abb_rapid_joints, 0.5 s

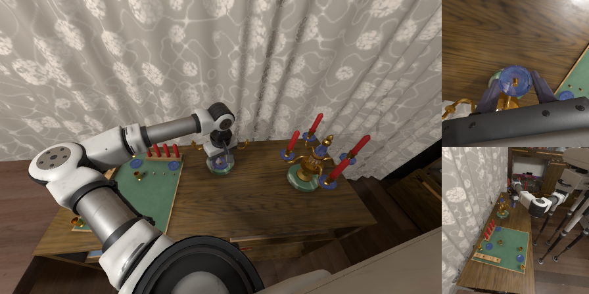R joints -43 95 87 126 86 88 84, 615 -136 945, 4 -2 -100, -23 97 -3, 55. Torso joints 652. Base. Camera 246 -23 1444, 66 -20 -73, -29 -96 0
MoveAbsJ [-43.2,95.3,86.9,125.6,85.8,88.1,84.3], vmax, fine, tool0;
g_MoveTo 54.6;
Set_torso [652.1];
Set_base [0.0,0.0,0.0];

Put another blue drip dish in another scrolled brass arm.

MoveAbsJ [-43.3,96.2,85.2,125.3,84.1,89.0,84.4], vmax, fine, tool0;
g_MoveTo 70.6;
Set_base [0.1,0.0,0.0];
